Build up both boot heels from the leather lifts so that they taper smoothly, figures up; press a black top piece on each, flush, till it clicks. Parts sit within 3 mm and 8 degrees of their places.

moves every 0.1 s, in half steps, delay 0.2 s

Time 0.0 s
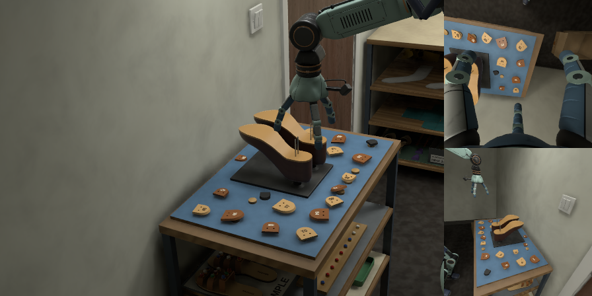C528 R545668583501600500421501438142t500418647i571541647m429541647e621583549

hold
R500492500
R498478502e500478500
R498468502e498462500
R498472504e498458500
R500498502e496480500
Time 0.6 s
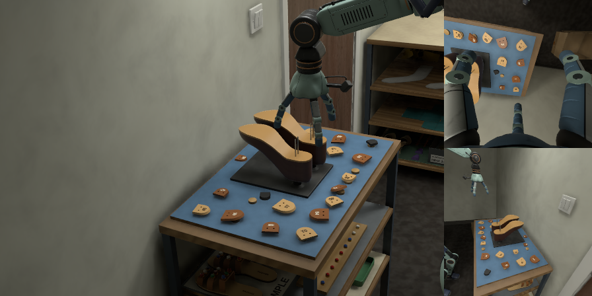C528 R545664583500600500421500438142t500418647i571541647m429541647e621582549

R502502496
hold
hold
hold
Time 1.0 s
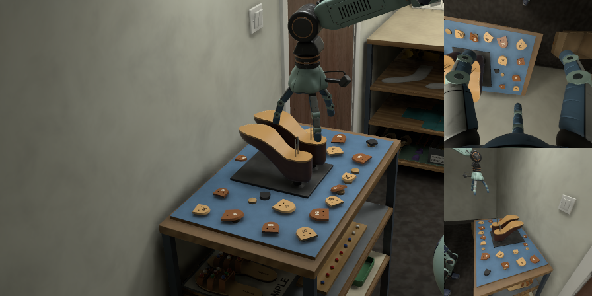C528 R545663583501600500421501438142t500418647i571541647m429541647e620576549

hold
B504497507
B512492521
B521485538
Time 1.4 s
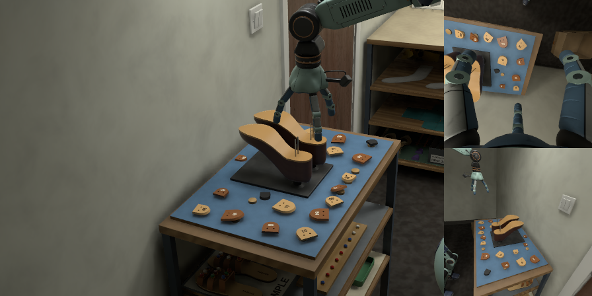C528 R544663583501600500421501438142t500418647i571541647m429541647e620576549

B530480552
B536476561
B539475567
B538475567
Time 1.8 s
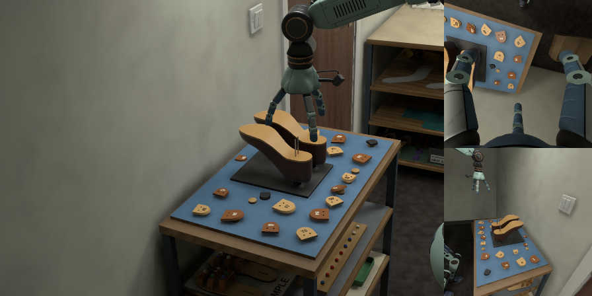C528 R539662583501600500430501429142t500418647i571541647m429541647e619576556

B534477561
B529481551
B521486537
R500500496 B511493520
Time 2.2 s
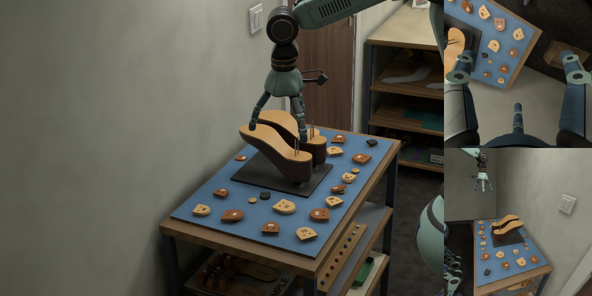C528 R529663581501600500445501417142t500418647i571541647m429541647e613576570

hold
hold
hold
hold
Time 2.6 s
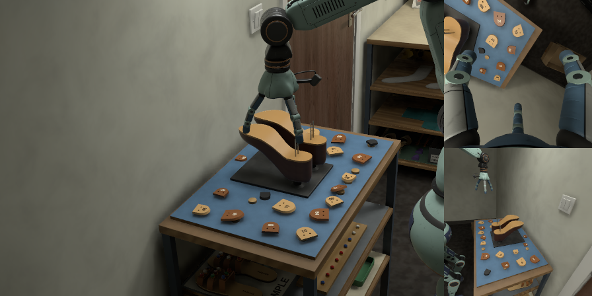C528 R526663580501600500449501414142t500418647i571541647m429541647e609576575

hold
hold
hold
R500488500t500505500i495497500m505497500
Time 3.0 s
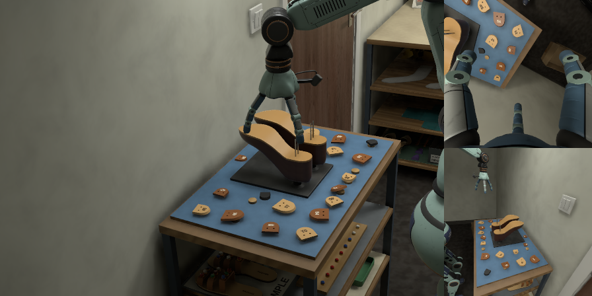C528 R526663580501600500449501414142t500418647i571541647m429541647e610576575

R498480502t500512500i490494500m510494500
R492492506500502500500t500511500i490494500m510494500
R484514514500506500500t500509499i491495499m509495499
R469550527500510500500t500506500i491495500m509495500
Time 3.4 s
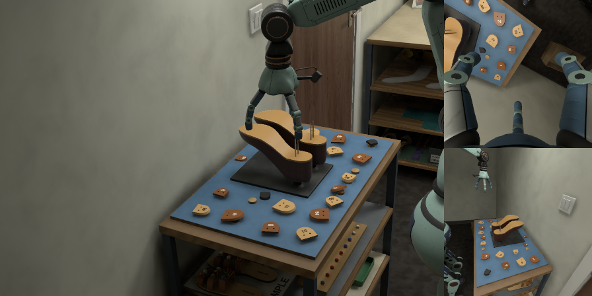C528 R526660580501600500449500414129t500427647i563536647m437536647e610576575

R455582537500514500500t500505500i490495500m510495500
R445602546500514500500t500506500i490494500m510494500
R443608548500512500500t500507500i490494500m510494500
R443612548502512500500t500508500i496498500m504498500
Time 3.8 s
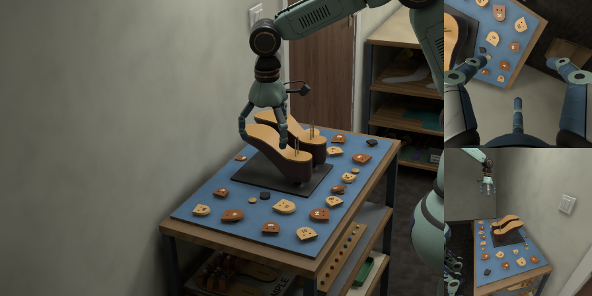C528 R519673586501600500442501419106t500436647i551530647m449530647e601579577

R445610548502514502500t500508500i496498500m504498500
R445608548500514502500t500508500
R445608548500512502500t500499500i496497500m504497500
R447612544502512502500t500508499i484491497m516491497
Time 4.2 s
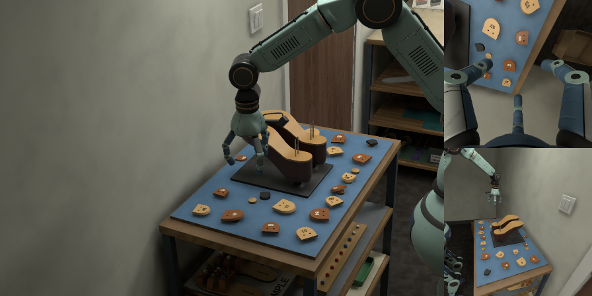C528 R507697597502600500434501425089t500446647i544526647m456526647e583591582

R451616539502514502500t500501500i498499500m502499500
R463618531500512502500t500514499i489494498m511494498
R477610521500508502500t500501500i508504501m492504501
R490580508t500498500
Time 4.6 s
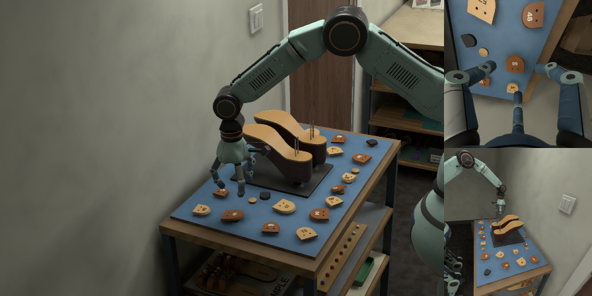C528 R496721606502600500428502431072t500451646i536521646m464521646e567607588

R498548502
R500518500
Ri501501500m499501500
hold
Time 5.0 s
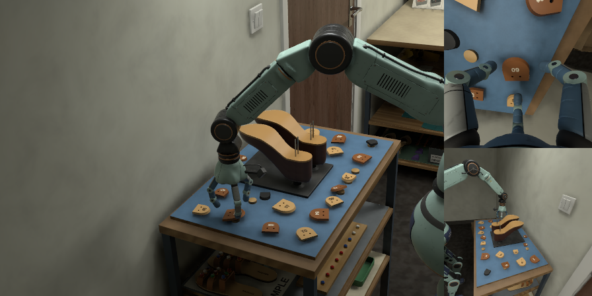C528 R494736607502600500426501433081t500451646i542524647m458524647e559619591

hold
R506500500498488502500t500505500i496498500m504498500
R514500502496474504500
R524500505492460508500t500505500i496497500m504498500
R532502507490448512500i497498500m503498500
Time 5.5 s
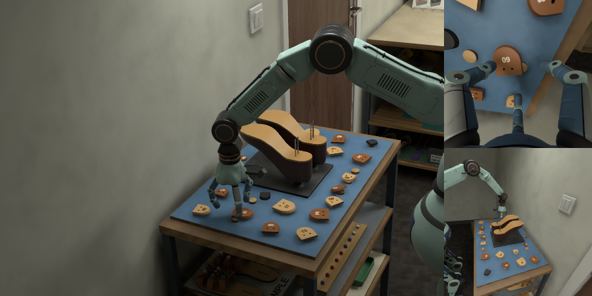C528 R495737607500600499430499428078t500453647i541524647m459523647e560618592

R536506509492440514500t500511498i486492497m514492497
R534506507492442514500t500504499i494497499m506497499
R526508505494454510500t500499500i501501500m499501500
R518510503496466508500t500496501
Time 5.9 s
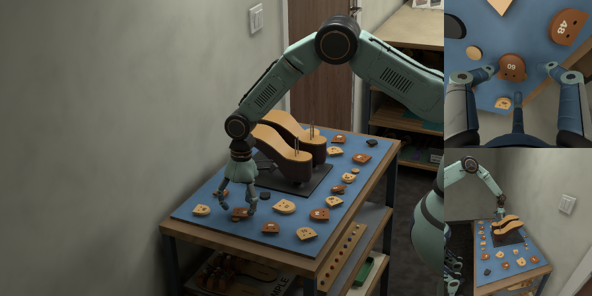C528 R500737608494600492458491410064t500459646i535520646m465520646e564614595

R510514502498482504500m496502501
R504516500i502501501
R500516500500500500500
R498512500
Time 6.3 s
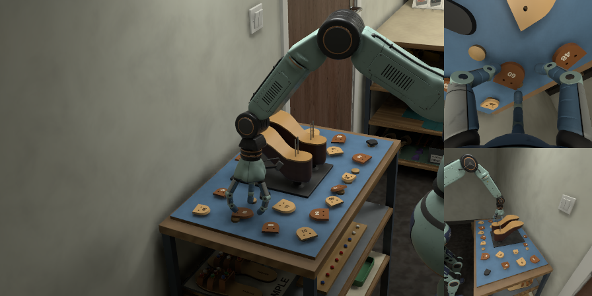C528 R505739609490599487483486402066t500459646i535520646m465521646e566613597

R498506496
R496502494
R494502490
R492502490
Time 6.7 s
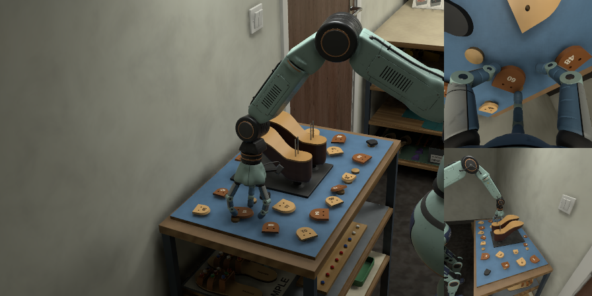C528 R504742609490599487483485402067t500459646i536521647m464521646e564614598

R490502488
R490500488500502500500t500494500i505503500m494504500
R490494494502514496500t500492500i506503500m492505500
R488486502506530490500
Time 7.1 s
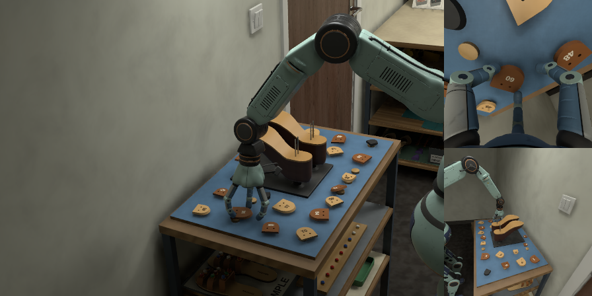C528 R503742607490599487483486402067t500458646i536521647m464520646e564615596

R484484506510546486500t500498500m498501500
R480488507512558484500
R482496505512552486500
R486498504510540490500
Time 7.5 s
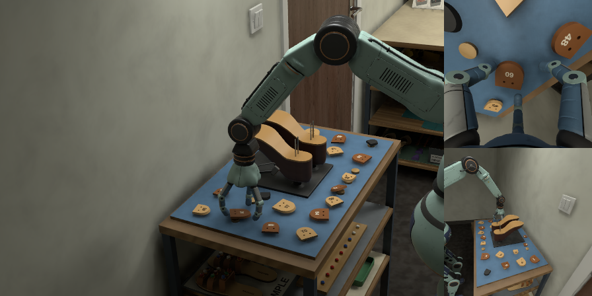C528 R500740607494600493463491408081t500451646i541524647m457525646e563615594

R494500504506522496500
hold
R500500500500500500500
hold
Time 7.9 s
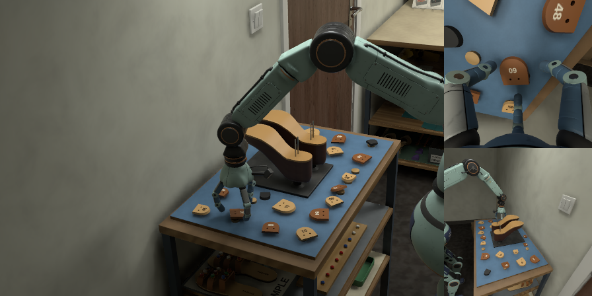C528 R498739608501600501437501423081t500451646i542524647m458524646e560618592

R500498500500498500500t500506500i495497500m505497500
R504492502496488502500t500503500i497498500m503498500
R508486502494476504500t500511498i486492497m514492497
R512486506490462508500t500505500i495498500m504498500
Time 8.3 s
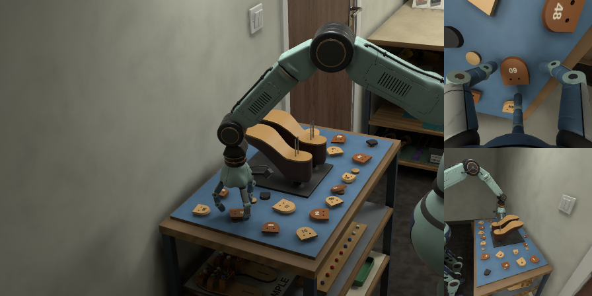C528 R498738608501600500440500420074t500455646i539522647m461523647e560617592

R516492508488448510500t500504501i496498501m504498501
R518498507488442512500t500501501i498499501m502499501
R516506508488444514500t500512497i484491495m516490495
R514512506490454512500t500501500i499499500m501499500
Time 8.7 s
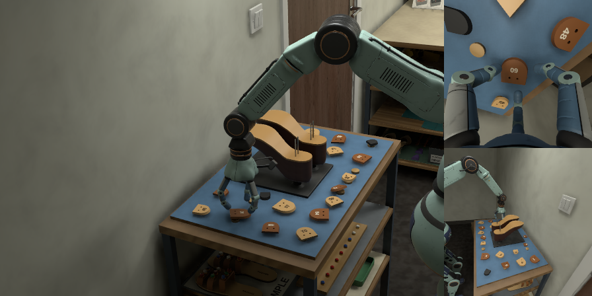C528 R500736609496600492466491406061t500460647i533519647m467520646e563614594

R510514504494468510500t500499501i504502501
R504516502496484506500
R502518502
R500516500
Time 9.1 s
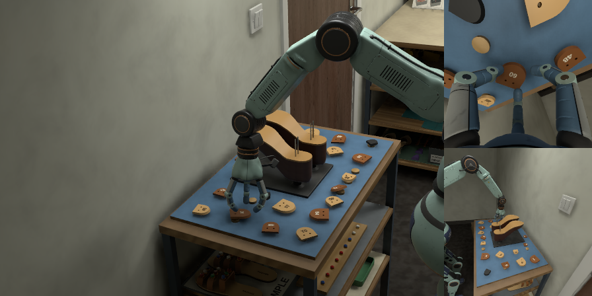C528 R503739610491598484496483401054t500463647i530517646m470517646e565614598

R500512498
R498506496
R496502494
R494500490
